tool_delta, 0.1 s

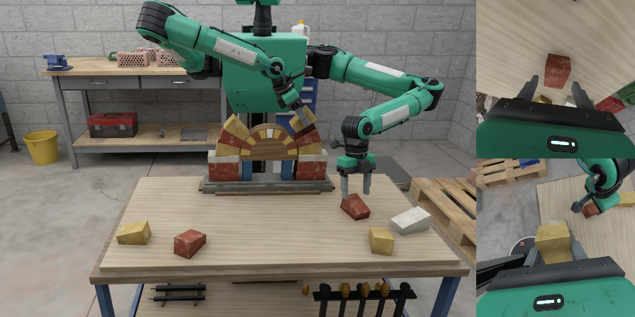R 222 388 1121, 55 84 1, 3 -1 -100, 52. L 371 572 952, 7 98 -20, 94 1 34, 70. Base. Camera 661, 0 43 90, 100 0 0

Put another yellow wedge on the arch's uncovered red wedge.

R493502509500500500490 L502500523500500500500 B500500500
